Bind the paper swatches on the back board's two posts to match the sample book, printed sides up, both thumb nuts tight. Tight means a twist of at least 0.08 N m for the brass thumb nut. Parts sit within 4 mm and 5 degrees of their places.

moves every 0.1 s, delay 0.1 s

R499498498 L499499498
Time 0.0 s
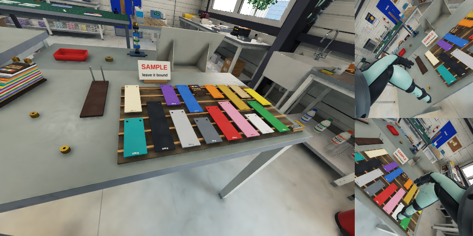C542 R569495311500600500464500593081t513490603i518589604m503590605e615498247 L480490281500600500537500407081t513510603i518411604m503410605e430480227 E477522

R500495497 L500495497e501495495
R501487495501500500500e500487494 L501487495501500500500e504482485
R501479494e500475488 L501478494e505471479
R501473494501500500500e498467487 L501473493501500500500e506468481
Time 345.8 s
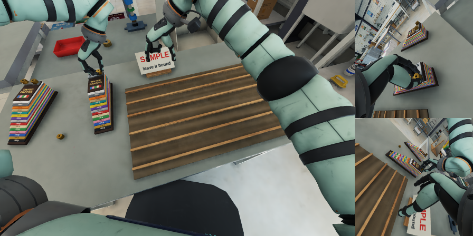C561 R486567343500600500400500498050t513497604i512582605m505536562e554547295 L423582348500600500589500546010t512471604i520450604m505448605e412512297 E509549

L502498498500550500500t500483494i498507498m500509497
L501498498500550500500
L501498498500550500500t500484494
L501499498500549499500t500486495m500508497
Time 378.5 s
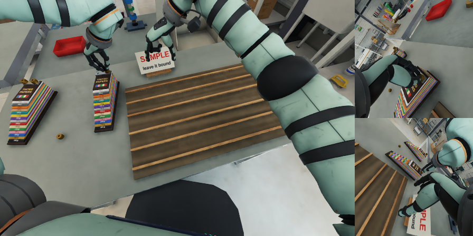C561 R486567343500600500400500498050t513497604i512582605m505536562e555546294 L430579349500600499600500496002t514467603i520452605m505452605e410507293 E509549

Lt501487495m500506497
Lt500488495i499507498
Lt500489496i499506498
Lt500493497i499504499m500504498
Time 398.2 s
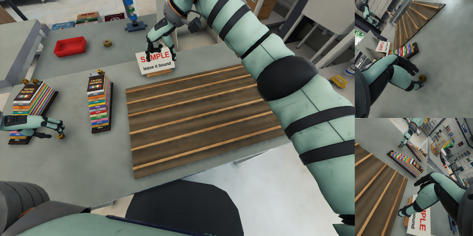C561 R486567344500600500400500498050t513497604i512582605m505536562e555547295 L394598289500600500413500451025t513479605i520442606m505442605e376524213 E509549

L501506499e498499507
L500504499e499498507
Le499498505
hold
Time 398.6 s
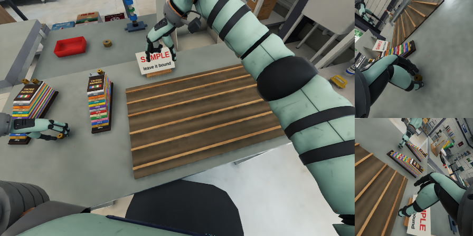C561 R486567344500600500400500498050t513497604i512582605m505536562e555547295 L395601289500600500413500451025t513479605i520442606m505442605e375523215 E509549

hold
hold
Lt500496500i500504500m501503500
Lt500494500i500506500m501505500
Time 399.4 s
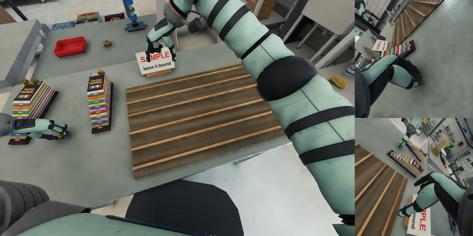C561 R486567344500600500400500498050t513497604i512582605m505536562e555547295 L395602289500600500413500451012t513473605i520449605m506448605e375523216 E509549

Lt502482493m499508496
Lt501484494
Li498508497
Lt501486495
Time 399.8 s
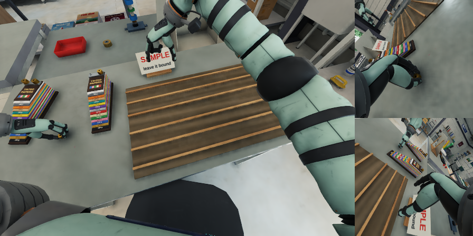C561 R486567344500600500400500498050t513497604i512582605m505536562e555547295 L395602289500600500413500451009t513471604i520450605m505448605e375523216 E509549

Li499508497
hold
Lt501487496i499507498m500507498
Lt500488496
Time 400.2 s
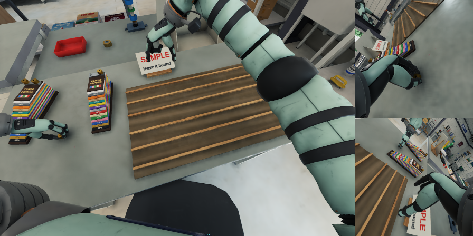C561 R486567344500600500400500498050t513497604i512582605m505536562e555547295 L395602289500600500413500451009t513471604i520450605m505448605e375523216 E509549

Li499506498
Lt500489496i499505498m500506497
Lt500491497i499504498m500504498
Lt500493498i499503499
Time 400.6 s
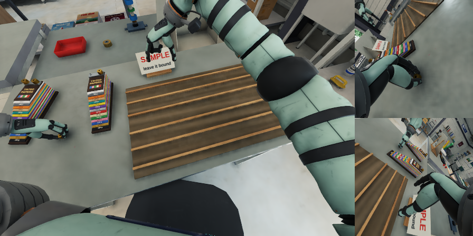C561 R486567344500600500400500498050t513497604i512582605m505536562e555547295 L395602289500600500413500451010t513472604i520450605m505448605e375523216 E509549

Lt501492498
Lt501489497i499505499m500506498
hold
Li499506498
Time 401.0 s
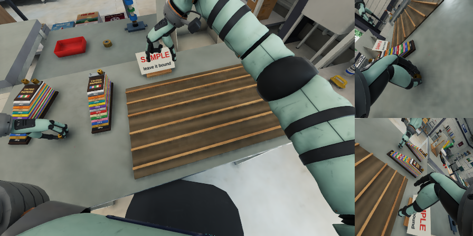C561 R486567344500600500400500498050t513497604i512582605m505536562e555547295 L395602289500600500413500451010t512471604i520450605m505448605e375523216 E509549

Lt501491497i499505498m500505498
Lt501493498i500504499m500504498
Lt500494498i500503499
Lt500494498
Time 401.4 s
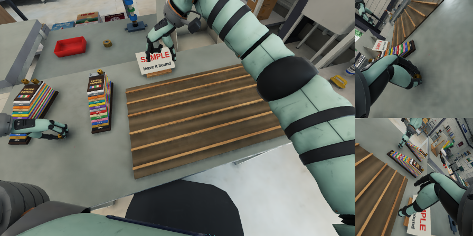C561 R486567344500600500400500498050t513497604i512582605m505536562e555547295 L395602289500600500413500451010t513472604i520450605m506448605e375523216 E509549

Lt500495499
Lt501493498
Lt501491497i499503499
hold
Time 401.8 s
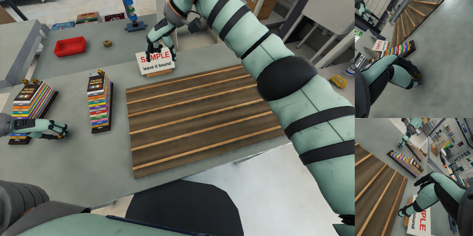C561 R486567344500600500400500498050t513497604i512582605m505536562e555547295 L395602289500600500413500451010t512472604i520450605m506448605e375523216 E509549

Lm499504499
Lt501490497i499505499m499506498
Lt501488496i499506498m500507497
Lm500507497
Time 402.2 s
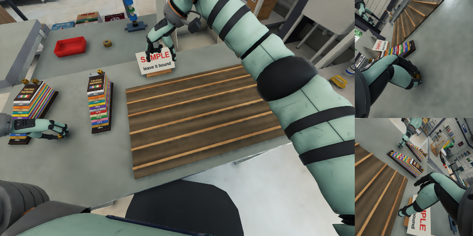C561 R486567344500600500400500498050t513497604i512582605m505536562e555547295 L395602289500600500413500451010t513472604i520450605m505448605e375523216 E509549

L501497499t501489497i499505498m500506498
L501490499t501490497
L501482499
L501470499i499504499m500505498
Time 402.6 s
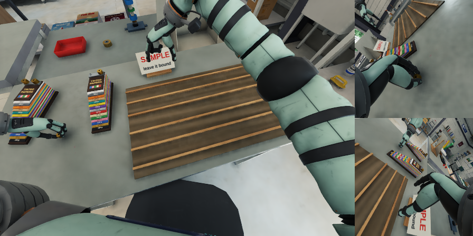C561 R486567344500600500400500498050t513497604i512582605m505536562e555547295 L395598289500600500413500451010t512472604i520451605m505448605e376522214 E509549

L502458501t501491498e505496491
L503452506500498499500i499503499e504496494
L505454513500495499500t501492498m499504498e501495502
L509465526500492500500t501494498i500502499m499503498e495496517
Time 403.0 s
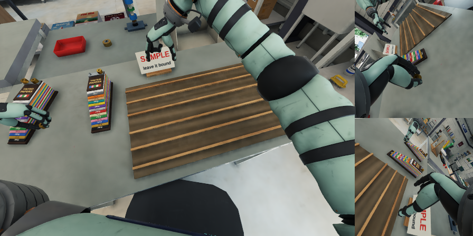C561 R486567344500600500400500498050t513497604i512582605m505536562e555547295 L396578292500600500415500448010t513472605i519450605m506448605e378519211 E509549

L514478539500489500500t501495499m500502499e491497531
L516489546500487500500t501496499i500502500e491498539
L517496548501487500500t501493498i499503499m500504499
L517498548501487500500
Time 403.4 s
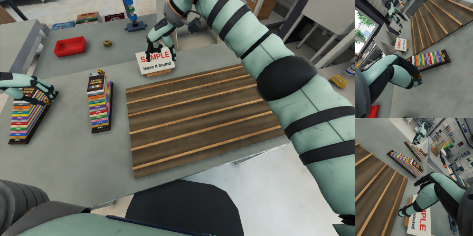C561 R486567344500600500400500498050t513497604i512582605m505536562e555547295 L401573309499600499424499435011t513473605i520450605m505448605e375518222 E509549

L517498548501487499500t500494498
L518498548502487500500i500503499
L517498547502488500500
L516501544501489500500t500492498
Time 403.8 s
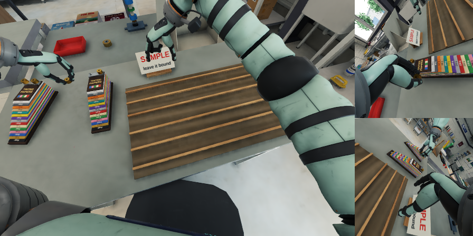C561 R486567344500600500400500498050t513497604i512582605m505536562e555547295 L409573333500600499439499421011t513472604i520450605m505448605e374519246 E509549

L514505538501490500500t500491497i499504499m500504498
L510507527502494500500m500505498
L507507516
L504504507501499501500
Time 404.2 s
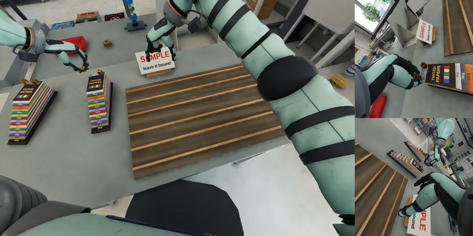C561 R486567343500600500400500498050t513497604i512582605m505536562e555547295 L413576345501600499447500415010t513472604i520450605m505448605e375522256 E509549

hold
Lt501491498
hold
hold
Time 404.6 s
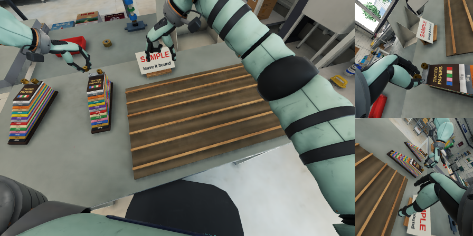C561 R486567343500600500400500498050t513497604i512582605m505536562e555547295 L413577347500600500447500415010t513472604i520450605m505448605e376522259 E509549

hold
Lt500493498i500503499m500504499
Lt500495498i500502499m500503499
Lt500496499m500502499
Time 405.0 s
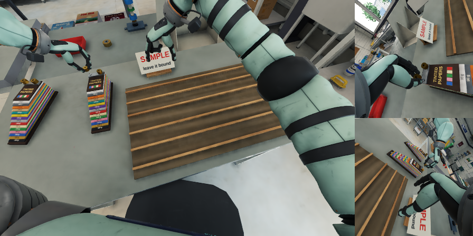C561 R486567343500600500400500498050t513497604i512582605m505536562e555547295 L413577347500600500447500415010t513472605i520450605m505448605e376522259 E509549

Lt500497499i499501500
Lt500495499i499502500m500503499
Lt500492498i499504499m500504498
hold
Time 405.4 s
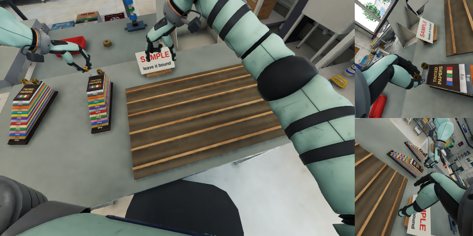C561 R486567343500600500400500498050t513497604i512582605m505536562e555547295 L413577347500600500447500415011t513472604i520450605m506448605e376522259 E509549

L501498498t500493498
Lt500494498i500503499
L501498498i500502499
hold
Lt501493498i499503499
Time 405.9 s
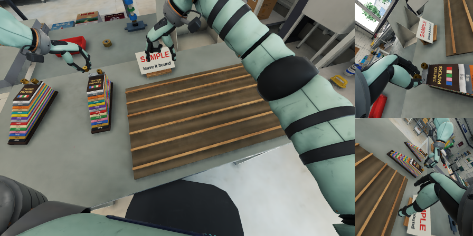C561 R486567343500600500400500498050t513497604i512582605m505536562e555547295 L413577346500600500447500415011t512473604i520450605m506448605e376522259 E509549

Lt501490497i499504499m499505498
Lt501488497i499505499m499506498
hold
Li499505498
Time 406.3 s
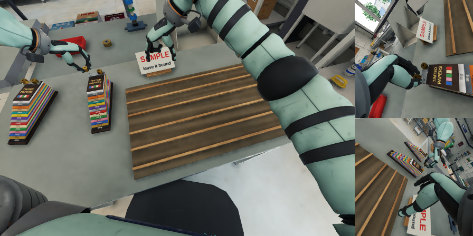C561 R486567343500600500400500498050t513497604i512582605m505536562e555547295 L413577346500600500447500415010t513472604i520450605m505448605e376522259 E509549

Lt501492497i499504498m500505498
Lt500494498i500503499m500504499
Lt500496499i500502500m500503499
Lt500495499
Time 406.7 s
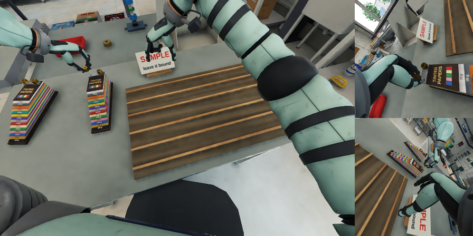C561 R486567343500600500400500498050t513497604i512582605m505536562e555547295 L413577346500600500447500415010t513472604i520450605m505448605e376522259 E509549

hold
Lt500496499
Li499501499m500502499
Lt500497499
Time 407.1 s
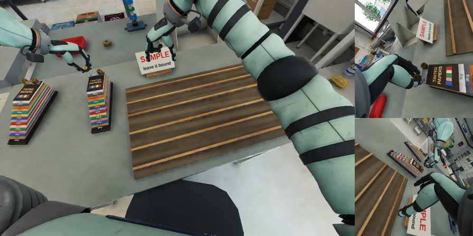C561 R486567343500600500400500498050t513497604i512582605m505536562e555547295 L413577346500600500447500415011t513473605i520450606m505448605e376522259 E509549

Lt500498499
Li500501500
Lt501493498i500502499m500503499
L501500499t501489497i500504499m500505498
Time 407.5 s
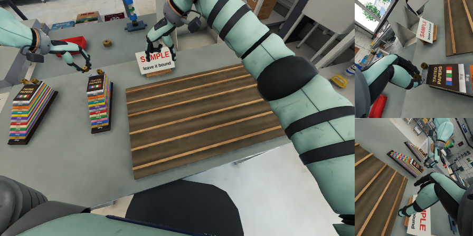C561 R486567343500600500400500498050t513497604i512582605m505536562e555547295 L413577346500600500447500415012t512473604i519450605m505448605e376522259 E509549

L501503499t501487496i499506498m500506498
L501505498t501487496m500507497
L501504498t501488496
L501502499t501489497m500506498
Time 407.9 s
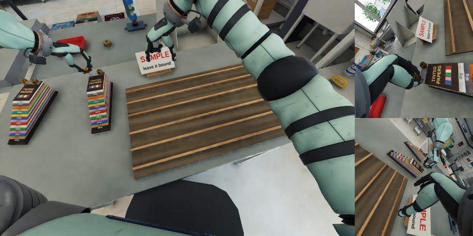C561 R486567343500600500400500498050t513497604i512582605m505536562e555547295 L413579346500600500447500415010t513472604i520451605m505448605e376523259 E509549

L501501499t500490497i499505499
L501501499t500491497i499504499
L501501499t500492498m500504498
L501501498t500494499i500503499
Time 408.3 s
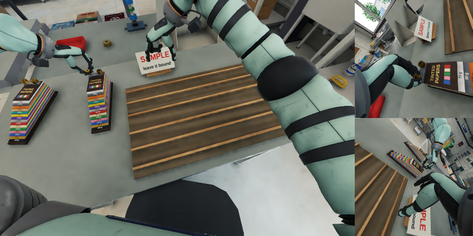C561 R486567343500600500400500498050t513497604i512582605m505536562e555547295 L413581346500600500447500415010t513472604i519451605m505448605e376523259 E509549

Lt500495499i500502499m500503499
L500500499t500496499i500501500m500502500
Lt500497499
Lm500502499
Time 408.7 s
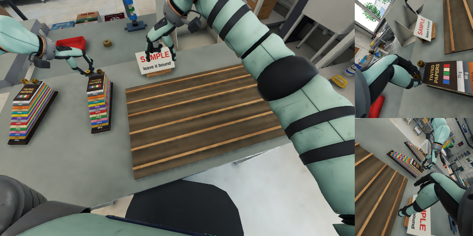C561 R486567343500600500400500498050t513497604i512582605m505536562e555547295 L413581346500600500447500415011t512473605i520450605m506448605e376523259 E509549

Lt500498499i500501499m500502499
hold
Lm500501500
Lt501494499i500502500m500503499
Lt501490497i499504499m499505498
Lt501486496i499506498m499507497
Lt501488496
Lt501490497i499504499m500506498
Lt501491497
Lt500492498i499503499m500505498
Lm500504499
Lt500493498
Lt500494498i499502499m500503499
Lt500495499
Lt500496499
Lt500494498m500504498
Lt500493498
Lt500492498
Lt500490497i500504499m500505498
Lt501488497i500505499m499506498
Lt501489497
Lt500490497
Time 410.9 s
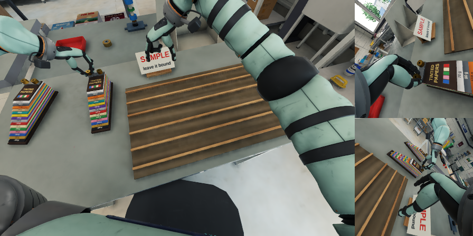C561 R486567343500600500400500498050t513497604i512582605m505536562e555547295 L413581346500600500447500415009t513471604i520451605m505448605e376523259 E509549

Lt500493498i499503499m500505499
Lt500496499i499501499m500502499
Lt500499500i500499500m500500499
L501499499t500501500m500499500
Lt500501500i500499500m500498500
Lt500502500i500498500m500498500
Lt500502500i500497500m500497500
Lt500505500i500494500m500496500
Lm500498500
hold
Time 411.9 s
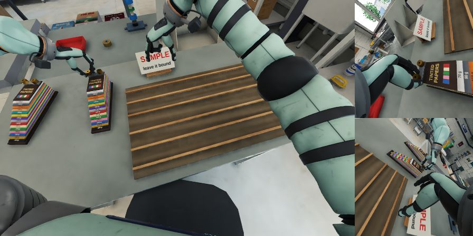C561 R486567343500600500400500498050t513497604i512582605m505536562e555547295 L413582346500600500447500415018t513476605i520446605m505444605e376523259 E509549

Lt500501500
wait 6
L501497499t500494500i500505500m500505500
L501496499
Lt500494500i500505500m500505500
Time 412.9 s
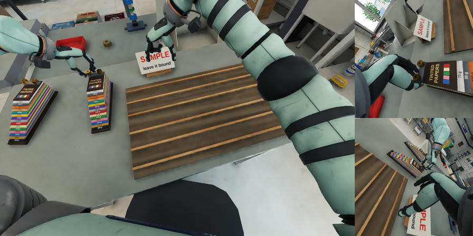C561 R486567343500600500400500498050t513497604i512582605m505536562e555547295 L413581346500600500447500415018t513476605i520445605m505445605e376523259 E509549

Lt500495499m500502500
Lt501487496i499505498m500505498
L501498499500503500500t502481492i498508497m500508496
L500499499500521500500t501485494i499506498m500507497
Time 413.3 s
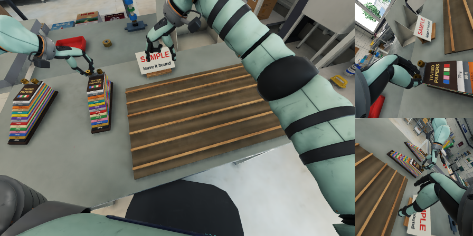C561 R486567343500600500400500498050t513497604i512582605m505536562e555547295 L413581346500600500446500416009t513471604i520450604m505448605e376523260 E509549

L500498500500540500500t501486495m500508497
L501498500500549500500t500485495i499507498m500509497e511509531
L501498500500551500500
L501498500500550500500t499486495m499508497
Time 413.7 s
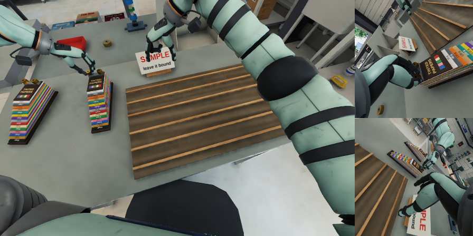C561 R486567344500600500400500498050t513497604i512582605m505536562e555547295 L413581347500600500405500470009t515471604i520450605m506449605e380527270 E509549

L501498500500550500500t498488496i499505499m499506498
L502498500500550501500t497491497i499503499m500504498
L502499499500550501500t497493498
L503498499499550501500t497495498i499502499m500503498
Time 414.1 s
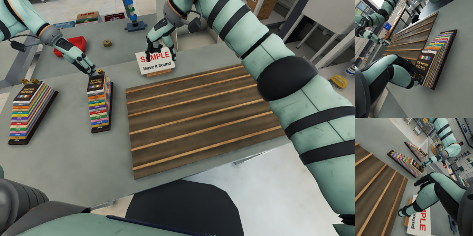C561 R486567343500600500400500498050t513497604i512582605m505536562e555547295 L413581347500600501407500536009t514471604i520450605m505448605e388530283 E509549

L503498499499551501500t497496499i500501500m500503499
L503498499500550501500
L503498498500550501500t498491497i500503499m500504498
L503498498500550501500
